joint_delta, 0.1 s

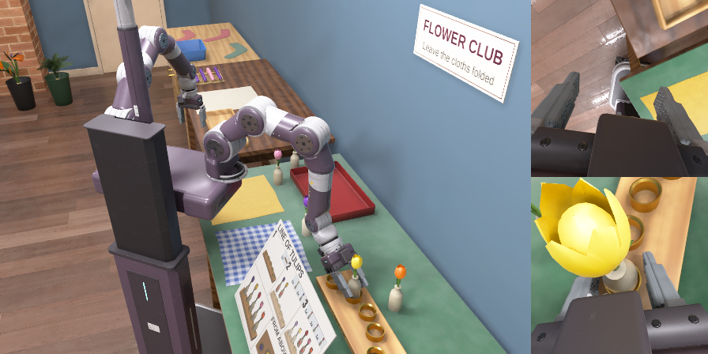R joints 95 49 39 93 24 -48 0, -46 -642 69, -36 -64 -68, -87 49 0, 56. L joints 3 41 4 94 0 40 -3, 504 210 214, 0 0 -100, 0 -100 0, 94. Torso joints 793. Base. Camera -1036 -812 1074, 77 35 -53, 39 -92 -3

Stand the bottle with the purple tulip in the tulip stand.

R498494503507500496502500 B500500500
